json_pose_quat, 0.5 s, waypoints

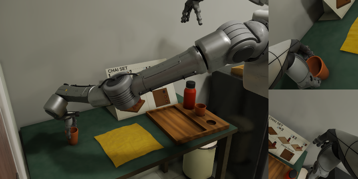R 566 14 548, 0 0 -100, 100 0 0, 104, tips 9 -10 133, 25 112 135, 7 113 135, -11 113 131. L 602 678 64, 0 -1 -100, -91 42 0, 52, tips 13 -16 134, 25 -85 135, 6 -84 135, -11 -79 132. Base. Camera -417 830 722, 82 -40 -40, -45 -89 -2
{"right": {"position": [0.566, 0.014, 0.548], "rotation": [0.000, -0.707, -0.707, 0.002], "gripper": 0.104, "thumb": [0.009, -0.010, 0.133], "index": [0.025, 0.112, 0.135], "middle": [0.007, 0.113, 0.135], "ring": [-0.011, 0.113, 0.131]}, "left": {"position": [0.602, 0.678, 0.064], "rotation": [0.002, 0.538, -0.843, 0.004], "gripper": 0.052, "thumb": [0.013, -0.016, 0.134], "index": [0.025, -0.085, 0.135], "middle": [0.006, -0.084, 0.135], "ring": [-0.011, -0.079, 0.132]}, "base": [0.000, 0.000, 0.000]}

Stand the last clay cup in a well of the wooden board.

{"right": {"rotation": [0.000, -0.707, -0.707, 0.001]}, "left": {"position": [0.606, 0.649, 0.084], "rotation": [0.000, 0.500, -0.866, 0.003], "gripper": 0.037, "thumb": [0.015, -0.039, 0.130], "index": [0.024, -0.070, 0.133], "middle": [0.006, -0.076, 0.133], "ring": [-0.011, -0.078, 0.132]}}
